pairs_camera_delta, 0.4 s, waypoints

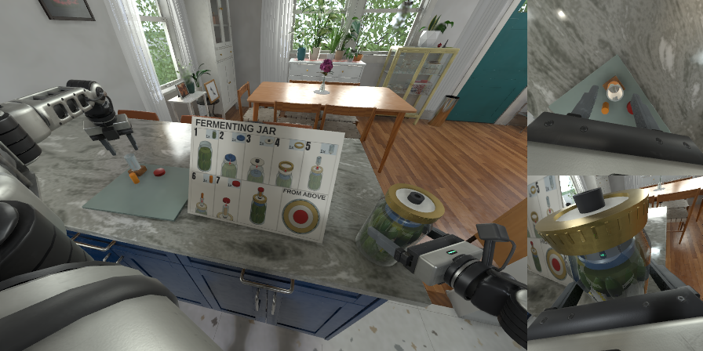R 307 123 415, -24 -32 92, 97 -17 20, 103. L -508 -97 641, -13 61 78, 85 -34 41, 58. Base. Head 31 40. Camera 462, 0 -76 -64

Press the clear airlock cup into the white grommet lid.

R: position x=+0 y=+0 z=+0 rotation rx=-0.1 ry=-0.1 rz=+0.2 grip=-10 | L: position x=+1 y=+12 z=+12 rotation rx=+0.1 ry=+0.0 rz=+0.0 | base forward=+0 left=+0 turn_left=+0.0 | head pan=-0.1 tilt=-0.1
